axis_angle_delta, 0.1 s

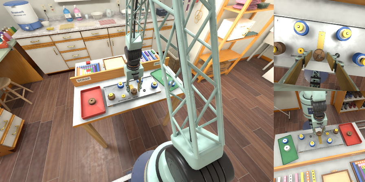R 600 15 47, 0 0 -100, 0 -100 0, 70. Camera 53 184 707, 61 -22 -76, -33 -94 0

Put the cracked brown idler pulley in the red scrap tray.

position: 0.0 0.0 0.0; gripper: 4.2
